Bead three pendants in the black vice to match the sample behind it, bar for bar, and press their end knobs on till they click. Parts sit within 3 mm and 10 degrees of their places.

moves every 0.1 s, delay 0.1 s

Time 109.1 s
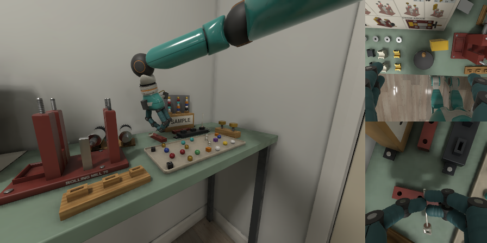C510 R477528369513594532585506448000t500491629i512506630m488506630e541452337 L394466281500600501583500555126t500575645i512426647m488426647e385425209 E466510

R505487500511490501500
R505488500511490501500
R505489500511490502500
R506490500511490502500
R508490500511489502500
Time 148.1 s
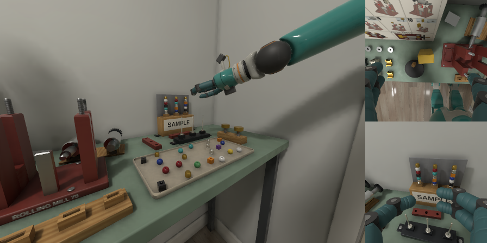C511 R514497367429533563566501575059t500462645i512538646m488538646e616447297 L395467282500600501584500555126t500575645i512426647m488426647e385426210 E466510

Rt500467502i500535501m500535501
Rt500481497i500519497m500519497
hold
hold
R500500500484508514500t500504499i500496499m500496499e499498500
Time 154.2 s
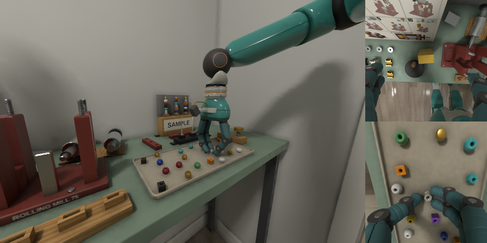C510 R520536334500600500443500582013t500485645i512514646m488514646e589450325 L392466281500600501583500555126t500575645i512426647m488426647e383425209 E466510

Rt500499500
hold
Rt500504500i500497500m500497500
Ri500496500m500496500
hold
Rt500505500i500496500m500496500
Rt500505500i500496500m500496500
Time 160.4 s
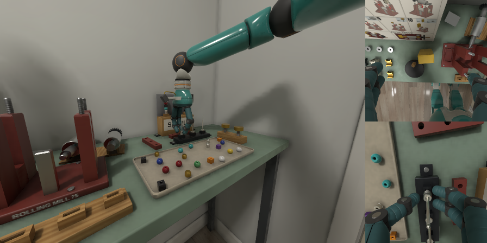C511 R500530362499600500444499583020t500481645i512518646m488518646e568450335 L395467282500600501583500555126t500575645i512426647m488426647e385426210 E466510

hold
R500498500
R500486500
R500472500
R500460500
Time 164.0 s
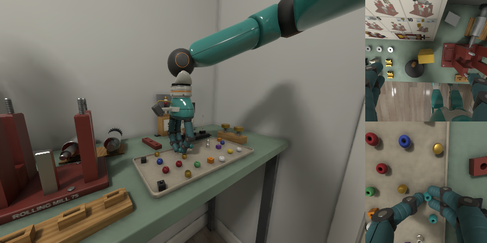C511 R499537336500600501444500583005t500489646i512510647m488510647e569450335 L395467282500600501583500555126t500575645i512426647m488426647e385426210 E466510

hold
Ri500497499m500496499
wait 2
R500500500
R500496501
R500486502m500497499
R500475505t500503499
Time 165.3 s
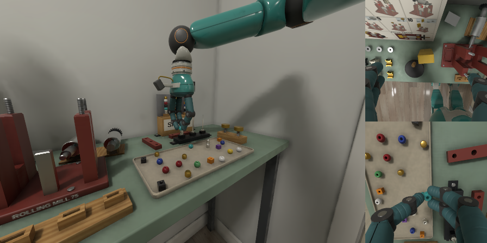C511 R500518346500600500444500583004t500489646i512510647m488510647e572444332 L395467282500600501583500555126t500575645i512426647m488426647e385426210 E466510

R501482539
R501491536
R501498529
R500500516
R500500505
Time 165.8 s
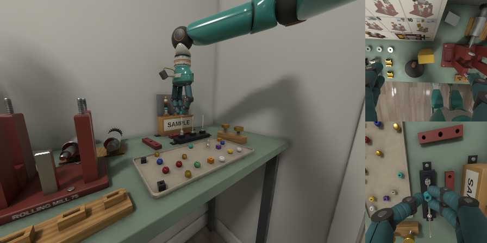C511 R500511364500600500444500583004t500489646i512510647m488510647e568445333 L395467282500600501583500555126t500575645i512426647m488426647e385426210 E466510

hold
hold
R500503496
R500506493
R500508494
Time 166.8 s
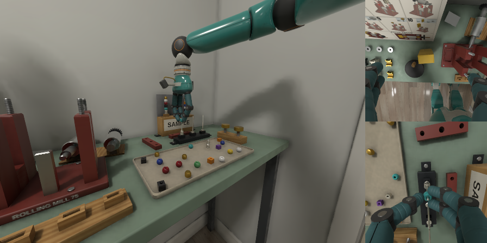C511 R500521362500600500444500583004t500489646i512510647m488510647e569449334 L395467282500600501583500555126t500575645i512426647m488426647e385426210 E466510

R500515500
R499508500
R500504500
R500501500
hold
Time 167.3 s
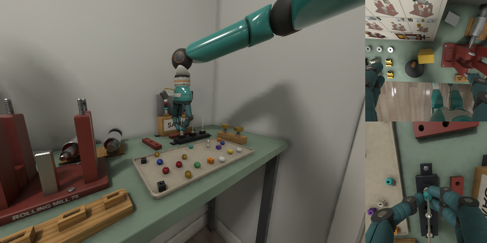C511 R500527362500600501444500583004t500489646i512510647m488510647e568450335 L395467282500600501584500555126t500575645i512426647m488426647e385426210 E466510

hold
Rt500502499i500499499m500499499
Rt500500501i500499500m500499500
Rt500498500i500502500m500502500
Rt500497500i500503500m500503500
Rt500496499i500504500m500504500
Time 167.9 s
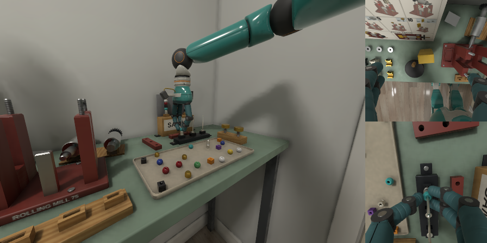C511 R500527362500600500444500583008t500487646i512512647m488511647e568450335 L395467282500600501583500555126t500575645i512426647m488426647e385426210 E466510

hold
Rm500503500
hold
Rm500501500
hold
R500494500t500501500
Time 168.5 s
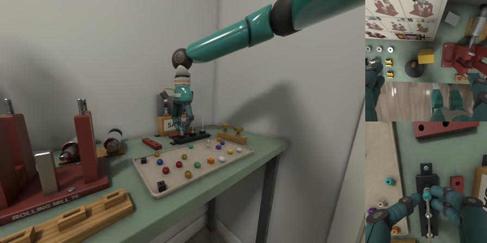C511 R500527362500600500444500583014t500484645i512515647m488515647e568450335 L395467282500600501583500555126t500575645i512426647m488426647e385426210 E466510

R500483500
R500472500
R500464500499500500500
R494468490
R483485471e493489498
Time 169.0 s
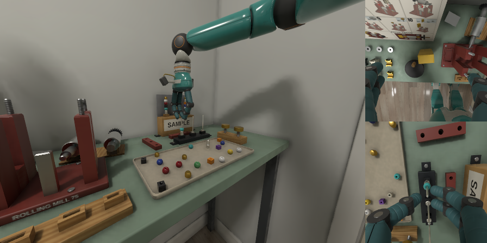C511 R499513360500600500444500583013t500485645i512515647m488515647e569445333 L395467282500600501584500555126t500575645i512426647m488426647e385426210 E466510

R475500458
R472508455
R473512456
R474516456
R475520458e474499503
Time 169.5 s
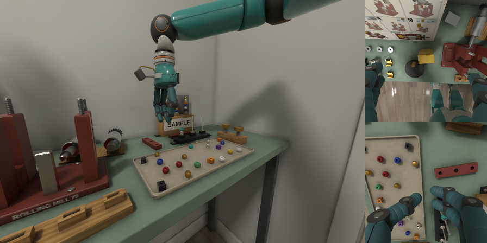C511 R484518335500600500444500583013t500485645i512515647m488515647e559444334 L395467282500600501584500555126t500575645i512426647m488426647e385426210 E466510

R477525461
R481529468500499500500
R487532478
R492524488
R497511495
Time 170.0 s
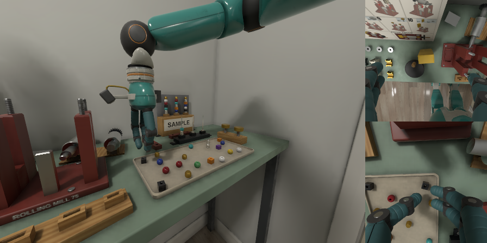C511 R476532322501600500443500582013t500485645i512515647m488515647e545448336 L395467282500600501584500555126t500575645i512426647m488426647e385426210 E466510

R500502499
hold
hold
R500505500500501501500
R500510500
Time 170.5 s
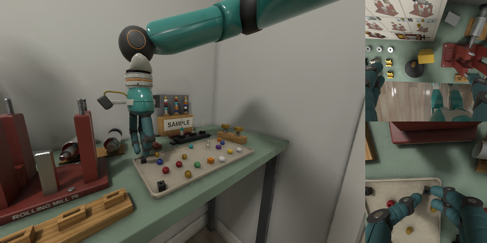C511 R476533322500600500443500582013t500485645i512515647m488515647e545448337 L394467282500600501584500555126t500575645i512426647m488426647e385426210 E466510

R500511500
R500510500
R500508500
R500506500
hold
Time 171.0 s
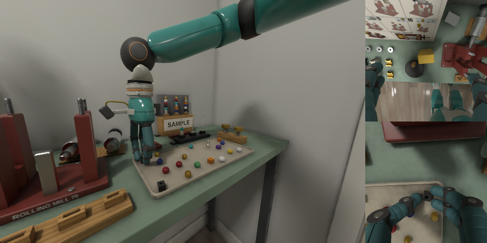C511 R476537322499600500444499583013t500485645i512515647m488515647e544451337 L395467282500600501583500555126t500575645i512426647m488426647e385426210 E466510

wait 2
Rt500504500i500495500m500495500
hold
Rt500505500i500495500
Rt500499500i500495500m500499500
Rt500499500i500495500
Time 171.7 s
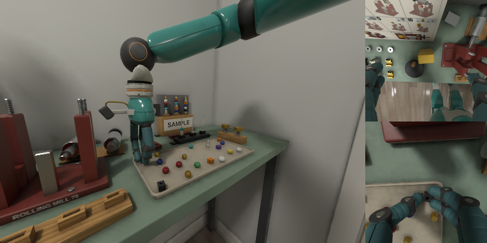C511 R476537322499600500444499583007t500487646i512510647m488512647e544451337 L395467282500600501583500555126t500575645i512426647m488426647e385426210 E466510

Ri500494500
Rt500504499i500499499m500497499
Rt500508497i500498498m500495498
hold
Rt500506498
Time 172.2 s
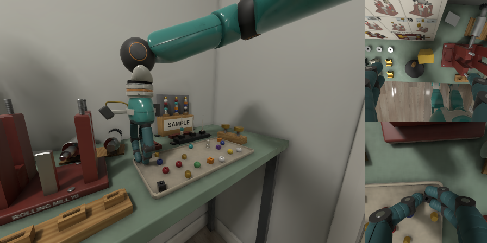C511 R476538322499600500444499583004t500488645i512507646m488512646e544451337 L395467282500600501583500555126t500575645i512426647m488426647e385426210 E466510

hold
Ri500499500
hold
R501501500
R501498500e500496499
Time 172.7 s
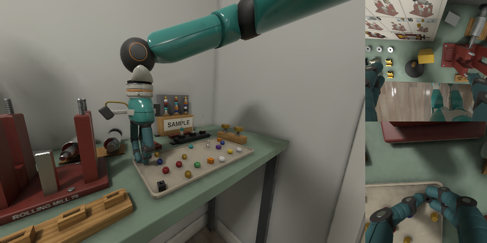C511 R476538322499600500444499583004t500489645i512507646m488512646e544451337 L395467282500600501583500555126t500575645i512426647m488426647e385426210 E466510

R502490502500498500500e503492498
R503478506500495500500e508488497
R507468513500492500500
R512464522500490500500
R517466530500488500500
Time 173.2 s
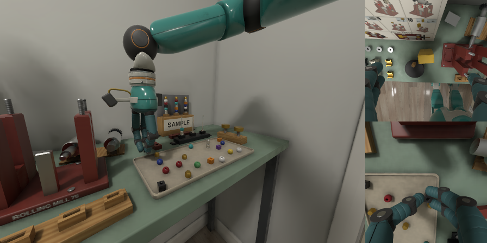C511 R479525327499600500435499576004t500489645i512507646m488512647e551445336 L395467282500600501584500555126t500575645i512426647m488426647e385426210 E466510

R520471536500488500500
R522476539500488500500
R523481541500488499500
R524486543500488499500e518498496
R524491544500488500500t500504499m500493498
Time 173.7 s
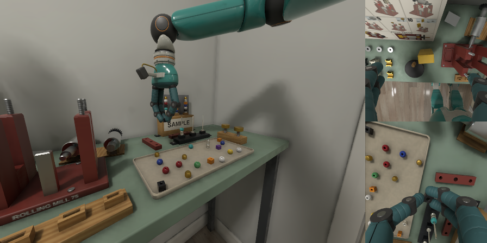C511 R490513346499600500421500561004t500489645i512507646m488512647e565444333 L395467282500600501583500555126t500575645i512426647m488426647e385427210 E466510

R523494540500489500500
R520499534501491500500
R513501524501493500500
R506501511
hold
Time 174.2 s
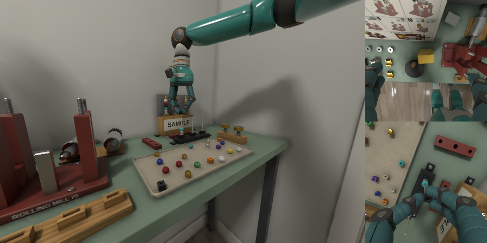C511 R500511364499600500412499547004t500488645i512507646m488512647e569446333 L395467282500600501583500555126t500575645i512426647m488426647e385426210 E466510

hold
hold
hold
R500503496
R500506493500500499500
R500508494
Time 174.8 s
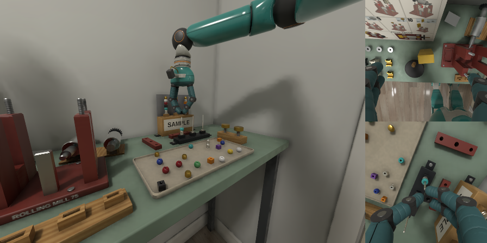C511 R500513362500600500412500547004t500488645i512507646m488512647e569446333 L395467282500600501583500555126t500575645i512426647m488426647e385426210 E466510

R500509498
R500514500
R500518500
R500519500
R500516500
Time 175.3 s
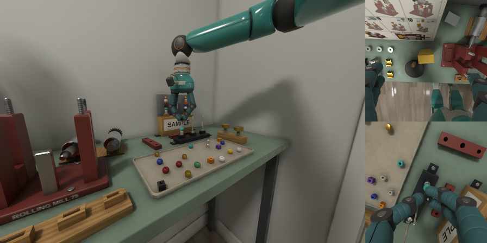C511 R500519362500600500412500547004t500488645i512507646m488512647e569449334 L395467282500600501584500555126t500575645i512426647m488426647e385426210 E466510

R500512500e498502501
R500507500e498498500
Re499499500
hold
hold
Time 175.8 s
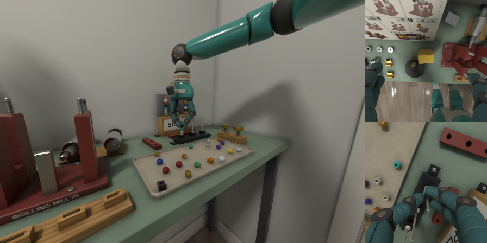C511 R500524362500600500412500547004t500488645i512507646m488512647e568449334 L395467282500600501583500555126t500575645i512426647m488426647e385427210 E466510

R500500501
Rt500504498i500499500m500495498
Rt500501499i500499500m500498499
Rt500499500i500501500m500501500
Rt500498500i500502500m500502500
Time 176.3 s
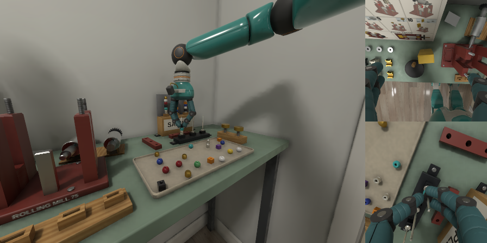C511 R500524362500600500412500547005t500488645i512507646m488512647e568449334 L395467282500600501583500555126t500575645i512426647m488426647e385426210 E466510

Rt500497500i500504500m500503500
Rt500497500i500504500m500503500
Rt500498500i500505500m500502500
Ri500504500m500500499
Rm500499500
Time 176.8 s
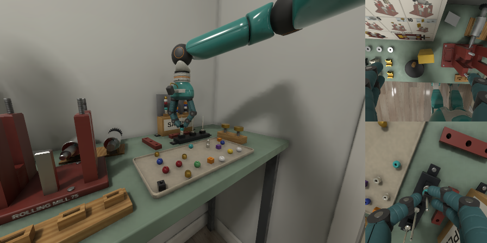C511 R500524362500600500412500547013t500484645i512512646m488515647e568449334 L395467282500600501583500555126t500575645i512426647m488426647e385426210 E466510

Ri500502500m500499500
R500496500
R500476500
R499459496500501500500
R496469479500505500500
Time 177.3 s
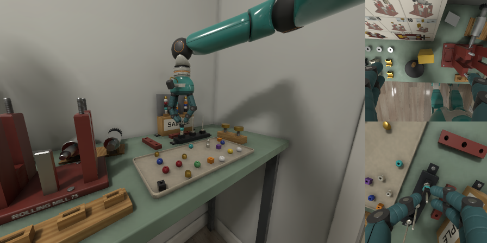C511 R499512360500600500413500549013t500484645i512514646m488515647e569446333 L395467282500600501584500555126t500575645i512426647m488426647e385426210 E466510

R494490462500509500500
R492503454500511500500e502493497
R492507453500511500500e499493498
R492509454500511500500e495496500
R492512454499511500500e492497501
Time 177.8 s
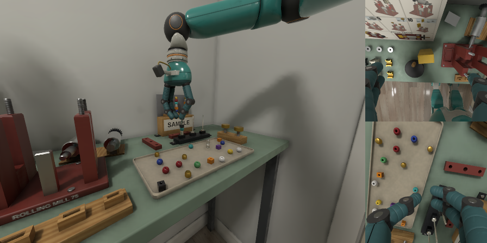C511 R496514338500600501423499563013t500484645i512514646m488515647e570443332 L395467282500600501584500555126t500575645i512426647m488426647e385426210 E466510

R492515455499511500500
R493517457499511500500
R493522459499512500500
R494526462500512500500
R495527473500510500500
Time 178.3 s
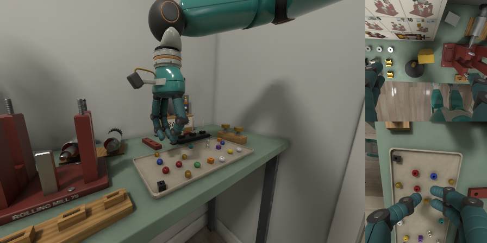C511 R491527314500600501439500579013t500484645i512514646m488515647e561444334 L394467282500600501583500555126t500575645i512426647m488426647e385426210 E466510

R497526483499507500500
R499516492499504500500
hold
R500500500
hold
hold
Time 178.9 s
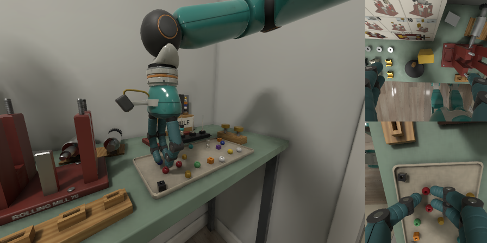C511 R491532311500600500443500582013t500484645i512514646m488515647e557447336 L395467282500600501584500555126t500575645i512426647m488426647e385426210 E466510

R501504500500500501500
R502509499
R502512499
R501511499e496503501
R500508500e496499500
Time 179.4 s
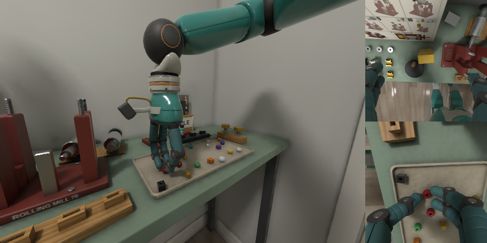C511 R492537310500600500443500582013t500484645i512514646m488515647e556449336 L395467282500600501583500555126t500575645i512426647m488426647e385426210 E466510

R499505500e496500500
Re500502501
hold
hold
Rt500504500i500497500m500496500
Ri500496500m500495500
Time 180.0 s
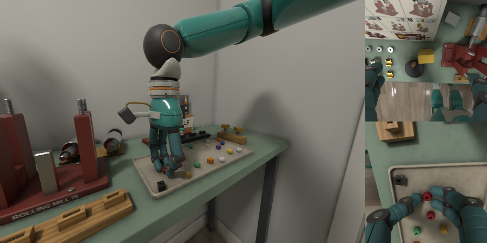C511 R491538310500600500443500582012t500485645i512514646m488514647e556449336 L395467282500600501583500555126t500575645i512426647m488426647e385426210 E466510

Rt500505500
Rt500505500i500496500m500495500
Rt500499500i500496500m500495500
Rt500501500i500501500m500499500
Rt500504498i500499499m500498499
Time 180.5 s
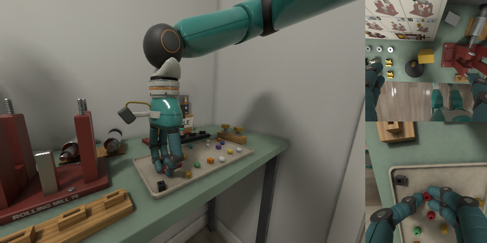C511 R491537310499600500443500582006t500487646i512510647m488509647e555449336 L394467282500600501583500555126t500575645i512426647m488426647e385426210 E466510

Rt500506498i500499499
Ri500497499m500498499
Rm500497499
hold
hold
R501500501
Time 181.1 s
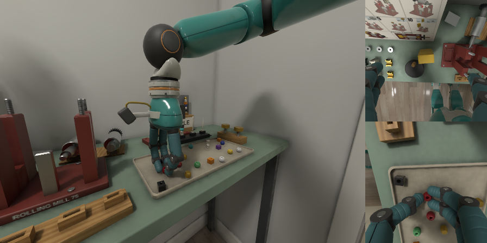C511 R491538310499600500443500582005t500488645i512510646m488509646e555449336 L395467282500600501584500555126t500575645i512426647m488426647e385426210 E466510

R501495501
R501482506
R502470512
R504464524
R506465535
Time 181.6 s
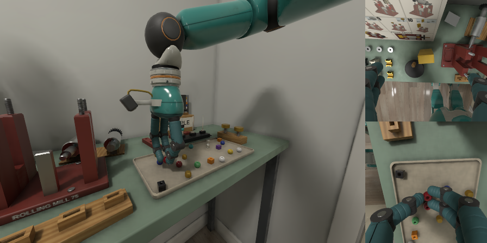C511 R493526316499600500443500582004t500489645i512510646m488509647e562445334 L395467282500600501584500555126t500575645i512426647m488426647e385426210 E466510

R507469544
R508474548e517495494
R508479551e512495495
R508484552
R509490553
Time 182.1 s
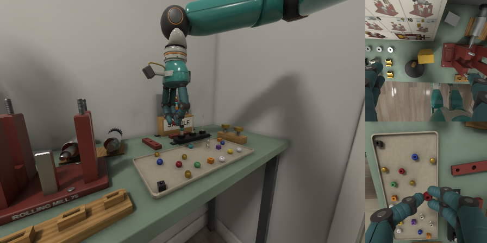C511 R496514339499600499443500582004t500489645i512510646m488509647e571442331 L395467282500600501583500555126t500575645i512426647m488426647e385427210 E466510

R508493553
R507497546
R506499537
R504501522
R501501507
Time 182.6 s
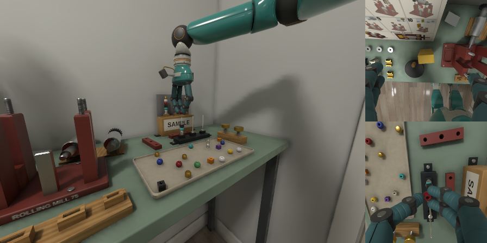C511 R500511364499600499444500583004t500489645i512510646m488509647e569445333 L394467282500600501583500555126t500575645i512426647m488426647e385426210 E466510

hold
hold
hold
hold
R499503496
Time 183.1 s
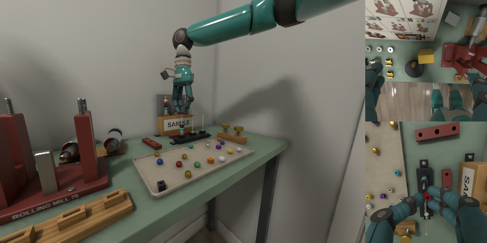C511 R500511364500600500443500582004t500489645i512510646m488509647e569445333 L395467282500600501583500555126t500575645i512426647m488426647e385426210 E466510

R498507492
R499508494
R500509498
R500514500
R500518500
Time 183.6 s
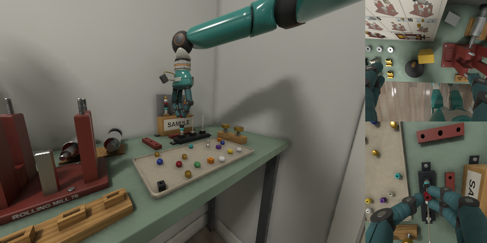C511 R500516362500600500443500582004t500489645i512510646m488509647e569447333 L395467282500600501584500555126t500575645i512426647m488426647e385426210 E466510

R500516500e498502501
R500510500
hold
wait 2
Rt500502499i500498499m500498499
Rt500499500i500499500m500499500
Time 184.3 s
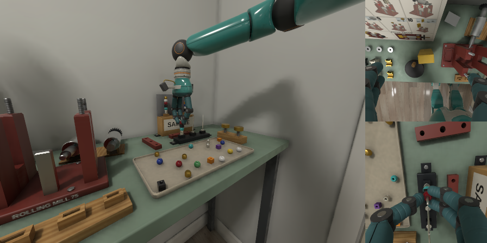C511 R500521362500600500443500582004t500489645i512510646m488509647e569447334 L395467282500600501583500555126t500575645i512426647m488426647e385426210 E466510

Rt500498500i500502500m500502500
Rt500497500i500503500m500503500
Ri500504500m500504500
hold
Rm500503500
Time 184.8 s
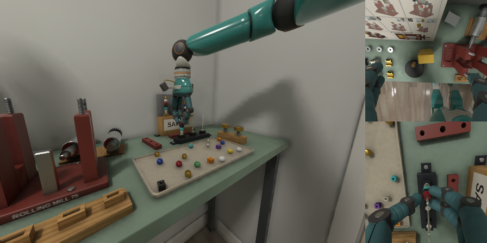C511 R500521362500600500443500582010t500485645i512513646m488512647e569447334 L395467282500600501584500555126t500575645i512426647m488426647e385426210 E466510

Rt500499500
hold
hold
R500491500
R500474500
R508471496500504500500
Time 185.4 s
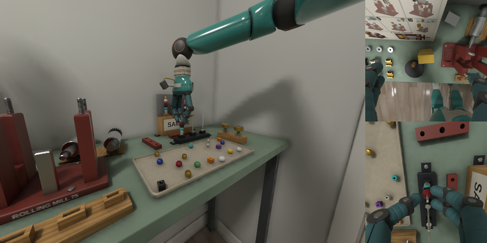C511 R500514362499600500444499583013t500484645i512515647m488515647e569446333 L394467282500600501583500555126t500575645i512426647m488426647e385426210 E466510

R521484487500511500500
R531498482500516499500
R534503481500518500500
R534506481500518500500
R534508481500518500500
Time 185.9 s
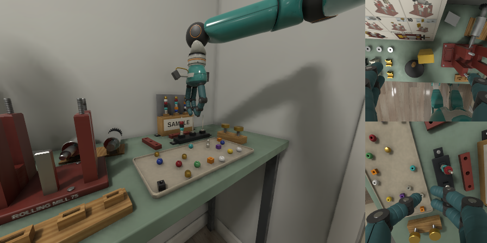C511 R515513353499600501468499595013t500484645i512515647m488515647e586446326 L394467282500600501584500555126t500575645i512426647m488426647e385426210 E466510

R533510481499518500500
R533512481499518500500
R532513482500518499500
R532515483500518499500
R530519483499518500500
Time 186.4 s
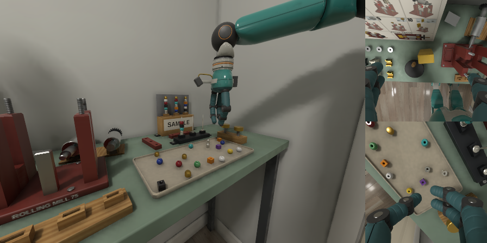C511 R535521342500600501506499600013t500484645i512515647m488515647e602449315 L394467282500600501583500555126t500575645i512426647m488426647e385426210 E466510

R527522484499518500500
R522524487500516500500
R515524492500514500500
R508518496500510500500
R503509498
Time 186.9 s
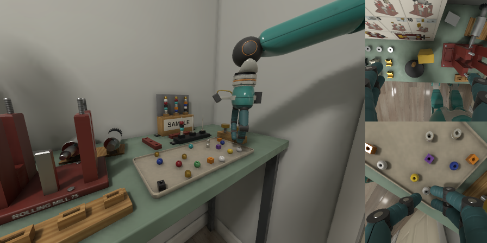C511 R543532337500600500530500595013t500484645i512515647m488515647e610451308 L394467282500600501583500555126t500575645i512426647m488426647e385426210 E466510

hold
hold
hold
R500504501
R500508500
R500510500
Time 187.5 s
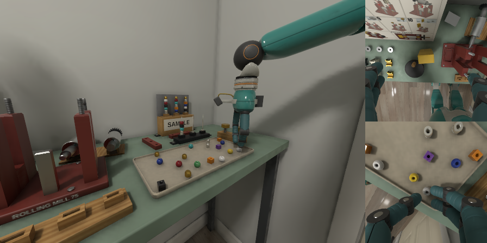C511 R544533337500600500530500595013t500484645i512515647m488515647e610451309 L395467282500600501583500555126t500575645i512426647m488426647e385426210 E466510

R500511500
R500509500500500499500
R500505500
hold
R500501500
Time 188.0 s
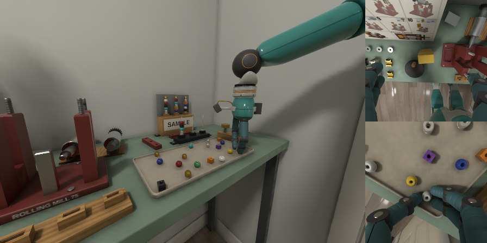C511 R544537337501600500530500595013t500484645i512514646m488515647e608452310 L395467282500600501584500555126t500575645i512426647m488426647e385426210 E466510

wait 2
Rt500504500i500495500m500495500
hold
Rt500504500m500495500
Rt500504500i500495500m500495500
Rt500499500i500499500m500495500
Rt500501499i500499499m500499499
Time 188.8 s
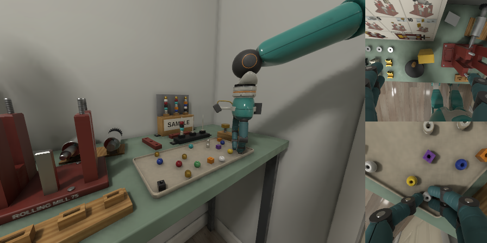C511 R544537337500600500530500595006t500487646i512510647m488510647e608452310 L395467282500600501583500555126t500575645i512426647m488426647e385426210 E466510

Rt500505498i500497498m500497498
Rm500499499
Ri500498499m500498499
hold
Rt500504499
